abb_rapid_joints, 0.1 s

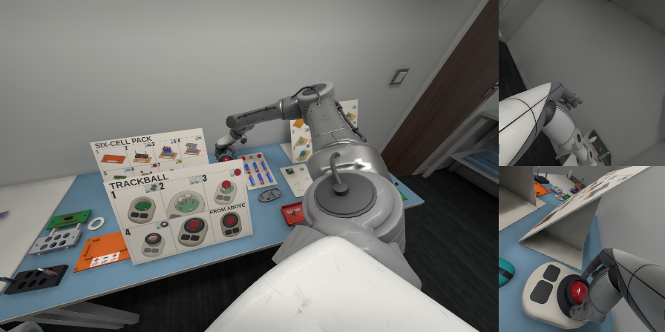R joints 64 74 -85 82 122 -34 -43, 669 -451 54, -1 0 -100, 71 71 -1, 35, tips 13 14 134, 17 83 135, 7 48 69, -11 45 62. L joints 47 11 1 141 -67 -108 85, 457 414 513, 91 42 -9, 42 -91 0, 104, tips 9 10 133, 25 -112 135, 6 -113 135, -11 -113 131. Torso joints 735. Base. Head -46 43. Camera 111 -60 638, 51 -52 -69, -72 -70 0
T_ROB_R: MoveAbsJ [64.3,73.8,-85.4,82.1,122.2,-33.5,-43.3], vmax, fine, tool0;
T_ROB_R: g_MoveTo 35.3;
T_ROB_R: Set_thumb [12.6,13.8,133.9];
T_ROB_R: Set_index [16.6,82.8,135.2];
T_ROB_R: Set_middle [6.7,47.8,69.1];
T_ROB_R: Set_ring [-10.7,44.7,61.6];
T_ROB_L: MoveAbsJ [47.4,11.1,1.5,141.3,-66.6,-108.0,84.7], vmax, fine, tool0;
T_ROB_L: g_MoveTo 103.7;
T_ROB_L: Set_thumb [8.8,9.9,133.1];
T_ROB_L: Set_index [24.9,-112.5,134.8];
T_ROB_L: Set_middle [6.5,-112.5,135.3];
T_ROB_L: Set_ring [-11.4,-113.2,131.3];
Set_torso [734.5];
Set_base [0.0,0.0,0.0];
Set_head [-45.8,43.4];

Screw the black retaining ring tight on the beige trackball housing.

T_ROB_R: MoveAbsJ [71.1,75.4,-99.2,89.0,111.6,-20.4,-21.0], vmax, fine, tool0;
T_ROB_R: g_MoveTo 20.4;
T_ROB_R: Set_thumb [14.6,42.8,128.9];
T_ROB_R: Set_index [19.5,54.3,128.3];
T_ROB_R: Set_middle [6.7,48.5,68.0];
T_ROB_R: Set_ring [-10.7,45.3,60.8];
T_ROB_L: MoveAbsJ [47.6,11.1,1.5,141.2,-66.6,-108.0,84.6], vmax, fine, tool0;
Set_head [-45.6,43.4];
